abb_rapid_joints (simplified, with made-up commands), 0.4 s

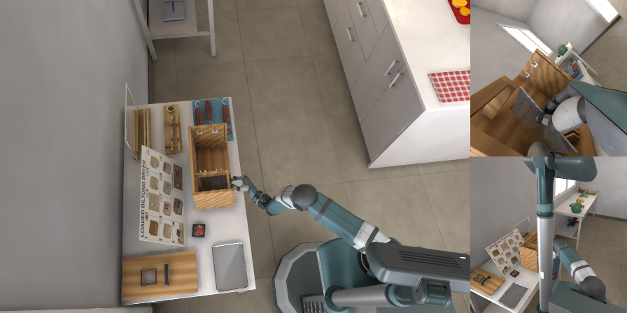R joints -49 82 90 -79 95, 476 521 897, 8 100 3, 99 -8 -9, 0, tips 25 40 123, 21 53 126, 5 50 124. Torso joints 736. Base. Camera -48 552 2426, 40 -4 -92, -8 -100 1
MoveAbsJ [-48.6,81.6,89.7,-79.5,95.4], v10, fine, tool0;
g_MoveTo 0.0;
Set_thumb [25.4,40.1,123.4];
Set_index [21.2,52.6,125.6];
Set_middle [5.0,49.7,124.1];
Set_torso [736.2];
Set_base [0.0,0.0,0.0];

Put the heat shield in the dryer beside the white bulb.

MoveAbsJ [-48.5,82.7,88.1,-78.9,92.0], v30, fine, tool0;
Set_thumb [22.3,52.0,119.4];
Set_index [20.1,45.0,122.7];
Set_middle [3.8,48.0,123.8];
